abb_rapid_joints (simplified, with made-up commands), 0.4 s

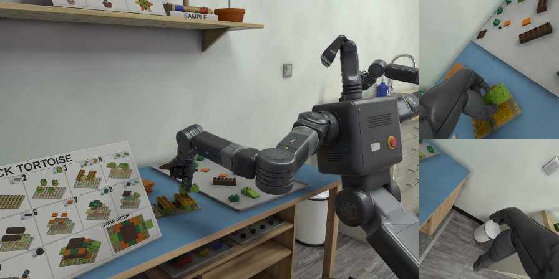R joints 68 123 -27 132 112 -66 24, 319 -387 1003, 0 0 -100, 100 0 0, 96, tips 15 -12 123, 21 106 124, 4 106 125, -13 107 122, -28 104 102. L joints 120 119 -101 110 99 -64 -25, 327 541 815, 0 0 -100, -97 24 0, 15, tips 15 -25 124, 15 -65 125, 7 -44 63, -10 -43 56, -22 -42 51. Torso joints 153. Base. Camera -657 1149 1254, 79 -57 -23, -58 -81 0
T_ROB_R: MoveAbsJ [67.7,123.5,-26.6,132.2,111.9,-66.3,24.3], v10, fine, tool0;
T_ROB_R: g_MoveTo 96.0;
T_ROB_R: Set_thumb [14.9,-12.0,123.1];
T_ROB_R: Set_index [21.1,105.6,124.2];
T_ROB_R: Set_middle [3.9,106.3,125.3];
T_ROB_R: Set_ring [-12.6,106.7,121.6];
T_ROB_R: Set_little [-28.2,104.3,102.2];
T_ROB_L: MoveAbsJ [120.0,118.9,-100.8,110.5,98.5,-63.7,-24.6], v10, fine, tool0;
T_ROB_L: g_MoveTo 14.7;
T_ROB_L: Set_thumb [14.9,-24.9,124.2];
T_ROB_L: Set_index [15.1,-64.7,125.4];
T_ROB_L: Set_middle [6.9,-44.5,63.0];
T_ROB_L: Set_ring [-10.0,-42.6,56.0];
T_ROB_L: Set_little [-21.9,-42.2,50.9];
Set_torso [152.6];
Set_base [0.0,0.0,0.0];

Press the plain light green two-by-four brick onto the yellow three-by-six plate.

T_ROB_R: MoveAbsJ [67.9,123.6,-26.3,132.0,112.2,-66.5,24.2], v10, fine, tool0;
T_ROB_L: MoveAbsJ [119.1,119.7,-101.1,110.8,96.0,-61.1,-20.5], v30, fine, tool0;
T_ROB_L: g_MoveTo 0.2;
T_ROB_L: Set_thumb [18.9,-58.9,111.1];
T_ROB_L: Set_index [21.3,-31.8,110.5];
T_ROB_L: Set_middle [6.9,-44.5,62.9];
T_ROB_L: Set_ring [-10.5,-42.1,56.6];
T_ROB_L: Set_little [-21.2,-41.4,51.5];
Set_torso [151.0];
Set_base [0.0,0.2,0.0];
